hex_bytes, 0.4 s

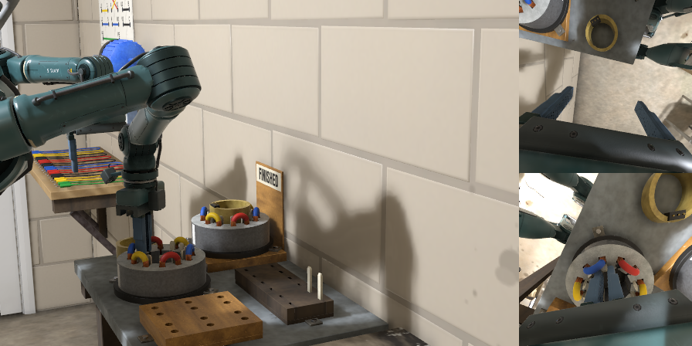R -234 437 1453, 0 100 0, 36 0 93, 9. L -357 321 1705, 1 100 1, -92 2 -40, 110. Base. Camera 1367, 0 20 98, 100 2 0

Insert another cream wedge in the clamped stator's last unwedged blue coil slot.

7FF7FE81A800800800FFE800800800800800800000800800800
